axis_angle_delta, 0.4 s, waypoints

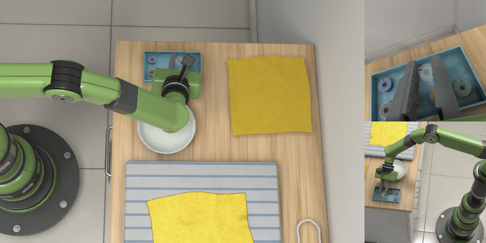R 546 160 32, 9 83 -55, 99 -10 0, 18. Camera 481 -380 1313, 5 28 -96, 100 0 5

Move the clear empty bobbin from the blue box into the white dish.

position: -1.9 -7.8 4.0; rotation: 0.00 -0.01 -1.00 14.2; gripper: 0.0
